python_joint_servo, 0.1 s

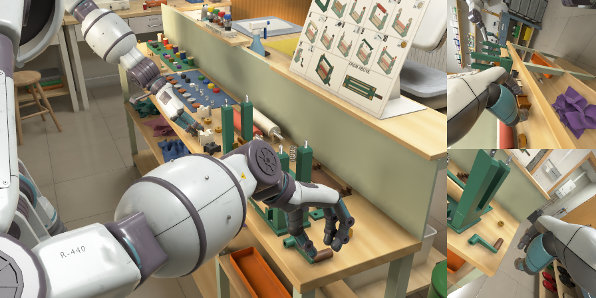R joints -13 63 -4 126 16 -52 41, 495 -430 93, 16 -17 -97, 99 7 15, 25, tips 21 35 153, 30 80 155, 5 80 154. L joints 80 76 -121 110 25 10 -21, 497 339 18, 65 -7 -76, 6 100 -4, 28, tips 22 -36 152, 29 -85 154, 6 -84 154. Torso joints 560. Base. Camera 77 -1001 672, 32 82 -47, 92 -38 -4
right.servo_j([-0.220, 1.101, -0.074, 2.192, 0.287, -0.901, 0.721])
right.gripper.move(0.025)
right.move_thumb(0.021, 0.035, 0.153)
right.move_index(0.030, 0.080, 0.155)
right.move_middle(0.005, 0.080, 0.154)
left.servo_j([1.390, 1.331, -2.116, 1.918, 0.441, 0.172, -0.360])
left.gripper.move(0.028)
left.move_thumb(0.022, -0.036, 0.152)
left.move_index(0.029, -0.085, 0.154)
left.move_middle(0.006, -0.084, 0.154)
torso.move(0.560)
base.move(0.000, 0.000, 0.000)

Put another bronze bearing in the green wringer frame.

right.servo_j([-0.219, 1.102, -0.074, 2.193, 0.287, -0.902, 0.721])
right.move_thumb(0.022, 0.035, 0.154)
right.move_index(0.030, 0.080, 0.154)
left.servo_j([1.391, 1.331, -2.118, 1.918, 0.439, 0.166, -0.360])
left.gripper.move(0.013)
left.move_thumb(0.024, -0.054, 0.147)
left.move_index(0.029, -0.069, 0.150)
left.move_middle(0.006, -0.077, 0.151)
